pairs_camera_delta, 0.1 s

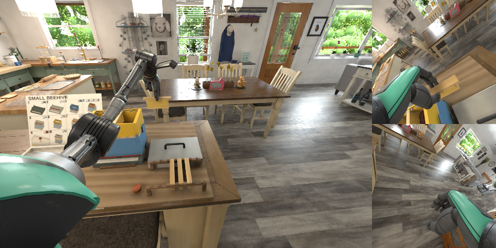R 536 123 90, 0 85 53, 53 -45 72, 34, tips 15 22 124, 21 72 125, 4 72 125, -13 72 122, -27 74 109. L -145 -135 742, 0 85 53, 12 53 -84, 16, tips 15 -31 124, 23 -62 125, 6 -63 125, -10 -42 57, -22 -41 51. Base. Head 31 32. Camera 1503, 0 -85 -53

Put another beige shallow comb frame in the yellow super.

R: position x=+0 y=+0 z=+0 grip=-1 thumb thumb_x=+0 thumb_y=+0 thumb_z=+0 middle middle_x=+0 middle_y=+0 middle_z=+0 ring ring_x=+0 ring_y=-1 ring_z=+0 little little_x=+0 little_y=+0 little_z=+0 | L: position x=-10 y=-6 z=-10 rotation rx=-0.3 ry=-6.5 rz=-4.1 grip=-14 thumb thumb_x=+1 thumb_y=-7 thumb_z=-2 index index_x=-1 index_y=+4 index_z=-1 middle middle_x=+0 middle_y=+2 middle_z=-1 ring ring_x=+0 ring_y=+0 ring_z=+0 little little_x=+1 little_y=+0 little_z=+0 | base forward=+0 left=+0 turn_left=+0.0 | head pan=-0.1 tilt=+0.0
